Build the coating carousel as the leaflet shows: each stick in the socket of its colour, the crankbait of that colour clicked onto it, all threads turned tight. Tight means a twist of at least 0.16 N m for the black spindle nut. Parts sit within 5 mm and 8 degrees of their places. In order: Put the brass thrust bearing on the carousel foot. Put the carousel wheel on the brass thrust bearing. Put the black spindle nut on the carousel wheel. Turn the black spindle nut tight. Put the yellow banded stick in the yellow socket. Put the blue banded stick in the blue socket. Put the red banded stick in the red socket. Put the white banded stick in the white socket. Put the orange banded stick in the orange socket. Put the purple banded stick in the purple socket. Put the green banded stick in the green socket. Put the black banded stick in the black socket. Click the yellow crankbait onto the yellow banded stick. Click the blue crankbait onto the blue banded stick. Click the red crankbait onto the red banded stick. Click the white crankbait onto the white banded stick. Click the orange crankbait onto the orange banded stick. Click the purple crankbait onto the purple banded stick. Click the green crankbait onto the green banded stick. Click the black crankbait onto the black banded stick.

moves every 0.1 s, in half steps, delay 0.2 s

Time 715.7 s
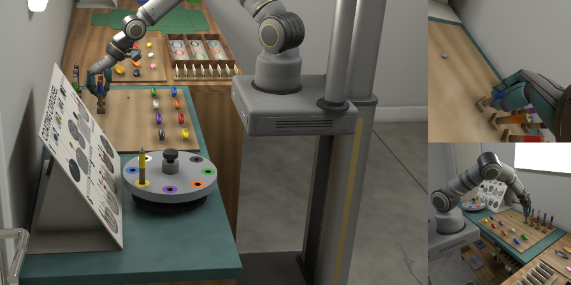C525 R423679707500600500406500465008t513527605i520546606m505550606e509589736

hold
R500500500i499496499
hold
hold
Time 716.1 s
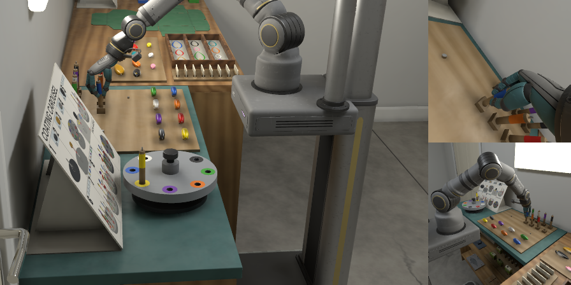C525 R423679707500600500406500465007t513529605i521548606m505550606e509589736

R500484500
R500466500i500498500
R501444494
R506434483500496500500
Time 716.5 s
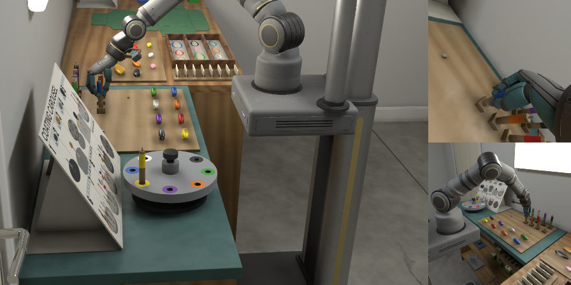C525 R423679707500600500406500465007t513529605i520547605m505549606e509589736

R513442456500488500500
R523456427500478500500
R533470397500470500500
R542480374500462500500
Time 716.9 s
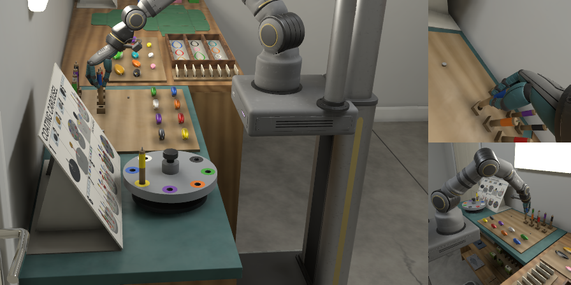C525 R423670705500600500407500464007t513529605i520547606m505549606e512585735

R545482358500458500500e490494478
R548484353500456500500e484500476
R549484351500456500500
R549484351500456500500t499507498i499498499m500496498
